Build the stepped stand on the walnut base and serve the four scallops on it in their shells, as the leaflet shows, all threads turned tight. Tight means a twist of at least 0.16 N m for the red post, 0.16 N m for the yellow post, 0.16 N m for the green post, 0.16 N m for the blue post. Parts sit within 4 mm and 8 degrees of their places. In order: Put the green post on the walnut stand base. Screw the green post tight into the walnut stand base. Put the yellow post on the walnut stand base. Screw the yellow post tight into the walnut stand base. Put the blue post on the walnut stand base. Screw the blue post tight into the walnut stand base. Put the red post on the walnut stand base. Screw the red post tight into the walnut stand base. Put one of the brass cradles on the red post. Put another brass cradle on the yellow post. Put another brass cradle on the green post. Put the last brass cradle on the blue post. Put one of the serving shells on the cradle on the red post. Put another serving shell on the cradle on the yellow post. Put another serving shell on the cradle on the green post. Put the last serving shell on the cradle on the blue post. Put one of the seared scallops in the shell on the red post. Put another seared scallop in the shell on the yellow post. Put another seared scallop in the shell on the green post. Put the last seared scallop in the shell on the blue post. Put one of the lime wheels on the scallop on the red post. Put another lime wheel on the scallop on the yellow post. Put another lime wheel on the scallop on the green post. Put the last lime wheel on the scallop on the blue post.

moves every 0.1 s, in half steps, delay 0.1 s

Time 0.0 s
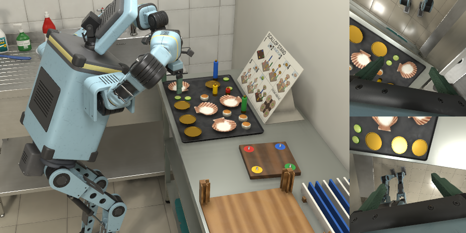C534 R490744670501600500553499415110e472685595 L475753741500600500447500584110e423711795

hold
R500492500 L500492500e507512500
R498476499501500498500e488472499 L498474499501500498500e513520499
R498458499e483452500 L498456499e514514495
R497450500501500498500e484444501 L498450499e513504489
R498454499e488444503 L500454497e509500487
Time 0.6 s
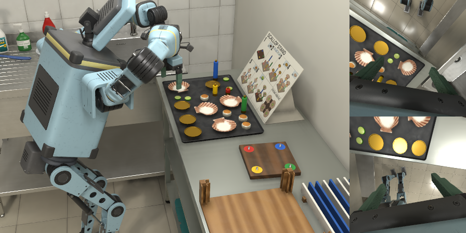C534 R490737669502600500553499415110e470680595 L475745741501600501446500584110e425713795

R502466501e494446505 L501466498e505502486
R503484502499500502500e501462508 L502486501499500502500e507516488
R503500502498500503500e504484508 L503504502e509526491
Le507522498
hold
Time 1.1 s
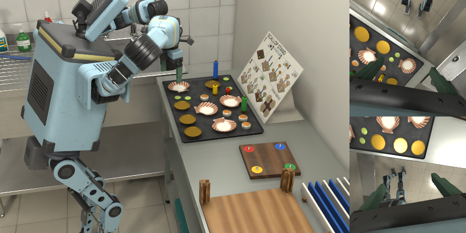C534 R490732670500600499553499415110e468668596 L475741741500600500446500584110e427716792

hold
hold
B500499499
B502497495
B505493488
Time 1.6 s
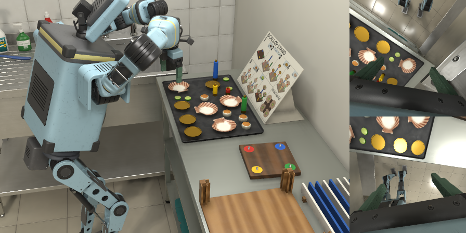C534 R490731669501600499553499415110e468669596 L475740741500600500446500584110e428717791

B507489481
B509485475
B511481469
B513478463
B515475457
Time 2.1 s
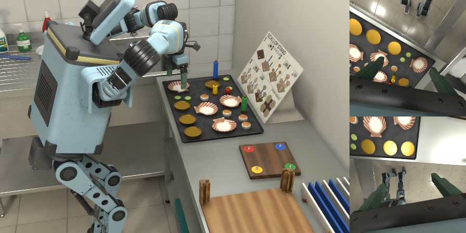C534 R497731655501600499545499411110e468669586 L488740728500600500454500589110e443717784

B517472452
B518469449
B520466444
B521464440
B521463438
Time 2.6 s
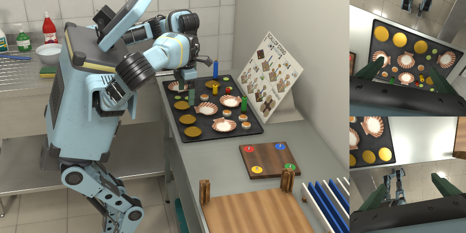C534 R505731624501600499526499404110e464669563 L511740697500600500472500596110e476717762

B522462436
B522461436
B522460434
B522460434
B522461435
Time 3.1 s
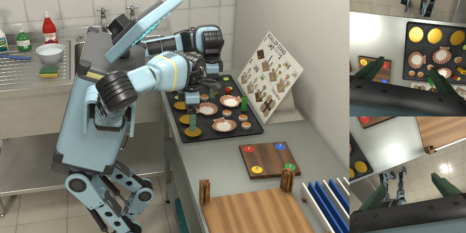C534 R508732583500600499502499400110e453669534 L531740652500600500497500600110e513717724

B522462436
B522463438
B521465441
B519467444
B518469448
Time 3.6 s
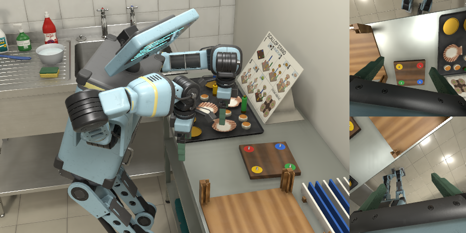C534 R501732544500600499479499402110e435669509 L539740606500600500520500598110e538717680

B516472453
B515475458
B513478463
B511482469
B509485475
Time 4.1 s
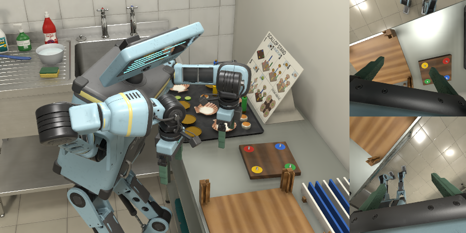C534 R490732518500600499463499407110e419669494 L538740573500600500536500593110e550717644

B507489482
B505493488
hold
hold
hold
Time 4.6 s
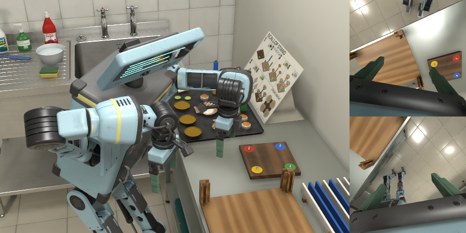C534 R486732511500600499458499409110e412669489 L537740563500600500541500591110e553717631

hold
hold
hold
hold
hold
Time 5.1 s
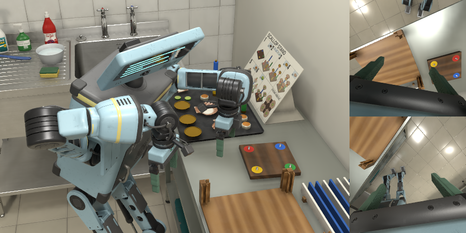C534 R486732511500600499458499409110e413669489 L537740563500600500541500591110e553717631

L505490524500500500460e507480528
L512482548500498500460e512458558
L519490576500492500460e516452591
L524506596500488500460e514454617
L527520606502482501468e507460626
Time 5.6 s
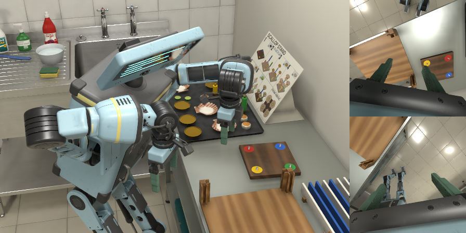C534 R486731511500600499458499409110e413668489 L539738573501600500538500592072e555709642

L525520605500478503500e499474623
L525522605500474503500e497500616
L523522604500472500500e493518611
L523524604500470500500e486524604
L526522603502470501500e478522605
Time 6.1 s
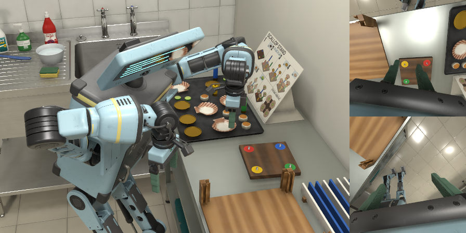C534 R486732511500600499458499409110e413669489 L546744604500600499515501599040e555706675

L526522603502472501500
L525524605500472500500
L525524605500470500500
L526522603500470500500
L525522602503472500500
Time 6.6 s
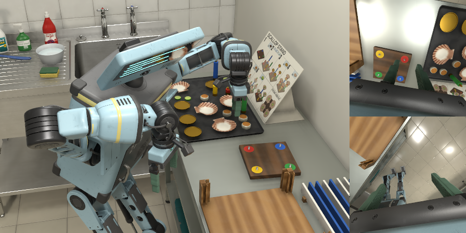C534 R486731511500600499458499409110e413669489 L553751633500600499487501599040e546714704

L525524605503472500500
L525524602500472500500
L526522603500470500500
L526522603500470500500
L525524605500470500500
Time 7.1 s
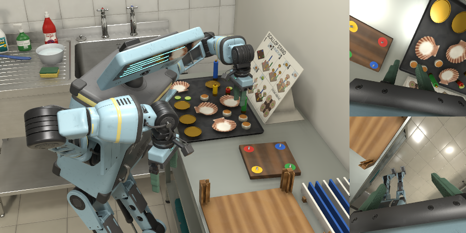C534 R486731511500600499458499409110e413669489 L559756658500600499463500593040e529722726

L525524605501470498500
L526524603503472500500
L526522603502476501500
L525524605500480500500
L523528601501484498500e455514521
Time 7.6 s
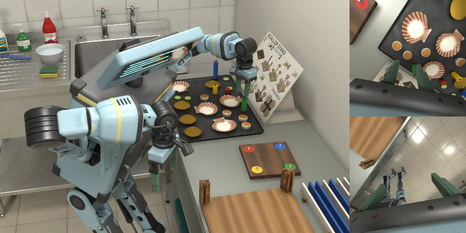C534 R486731511500600499458499409110e413669489 L567764690499600500438500579040e512727737

L522534593501490498500e464514516
L518538570501494498500
L513536547
L506524522
hold
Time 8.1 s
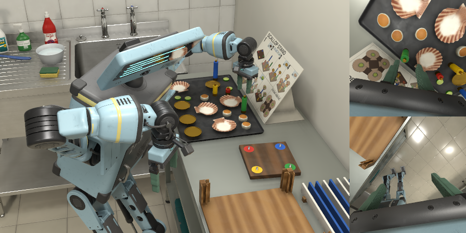C534 R486731511500600499458499409110e413669489 L571772709500600500433500574040e503729741

hold
L498500499
L500504497
L503522490
L507542483
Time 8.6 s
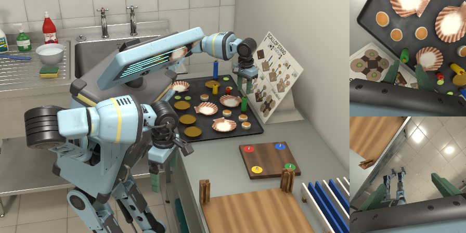C534 R486731511500600499458499409110e413669489 L571773709500600500433500574040e502729741

L505566486
L502578494
L500568500
L499548502
L499526502
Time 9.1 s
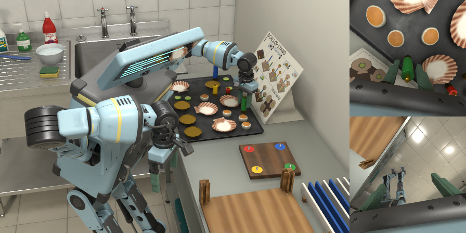C534 R486731511500600499458499409110e413669489 L572790707500600500433500574040e504729740

L500508500
hold
L500500500500500500473
hold
hold
hold
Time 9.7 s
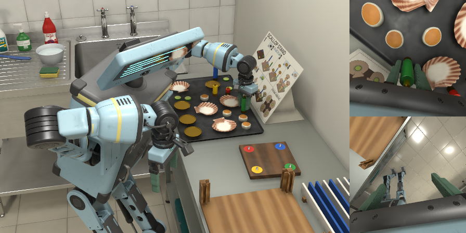C534 R486731511500600499458499409110e413669489 L572793707500600500433500574025e504729740

hold
hold
L502476494
L505454484499498502500
L514448453499494502500
L524452423500490500500
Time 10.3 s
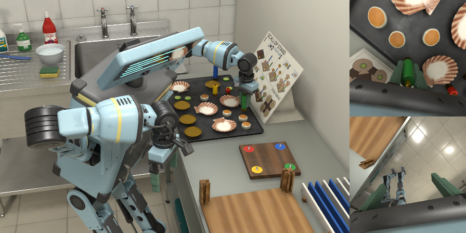C534 R486731511500600499458499409110e413669489 L573788705500600500432500574023e505729740

L530466405500482500500
L530480398500474500500
L532490395500470500500
L532494395500468500500e578492448
L532494395500466500500e575488441
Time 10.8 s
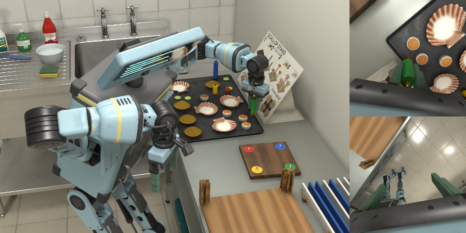C534 R486731511500600499458499409110e413669489 L580780680500600500420500559023e523728731

L532492395500466500500e572488436
L531496396500468500500e568490431
L532496395500468500500
L532494395498468499500
L533494393498466499500
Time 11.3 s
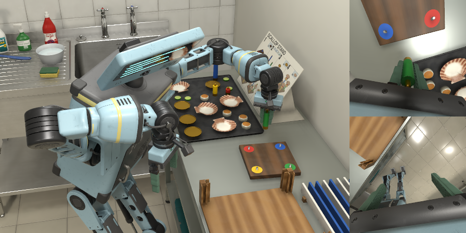C534 R486732511500600499458499409110e413669489 L589779652499600501405499532023e543725712

L532496395500466500500
L531494396500468500500
L532494395498470499500e537490401
L532494395500472497500e530488398
L532498395500476497500e523494393
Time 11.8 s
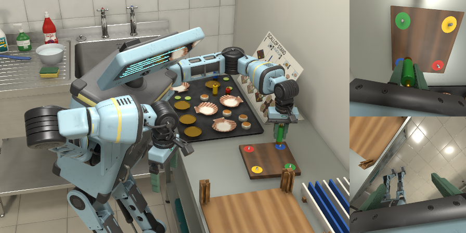C534 R486731511500600499458499409110e413669489 L598778623499600500400499502023e556724686

L530506401500484500500
L524518426500492500500
L515526452
L508518479
hold
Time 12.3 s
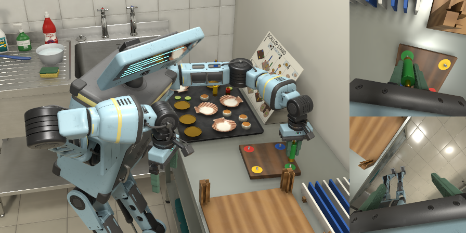C534 R486732511500600499458499409110e413668489 L605781600499600500401499488023e559725661

hold
hold
hold
L499502504
L498506506
L498508506
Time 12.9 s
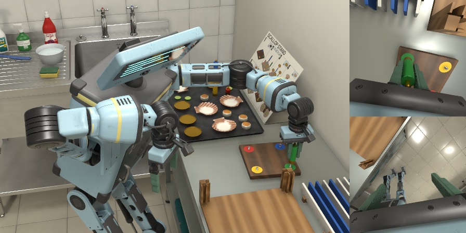C534 R486731511500600499458499409110e413668489 L605782600500600500401500489023e559725661

L498508506
L498508506
L499508504
L499508502
L500510500
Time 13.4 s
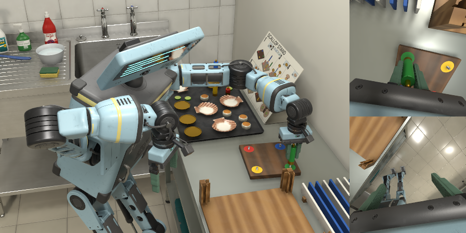C534 R486731511500600499458499409110e413668489 L605784601500600500401500489023e559726662

L500512500
L500512500
L500510500
L500508500
L500506500
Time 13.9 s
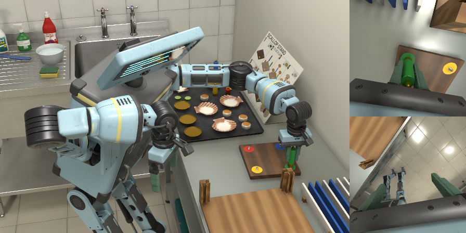C534 R486731511500600499458499409110e413668489 L605787601500600500401500489023e559728662

L500502500498500499500
hold
hold
L500502500498544499500
L500504500498588499500e502498501
L500504500498604499500
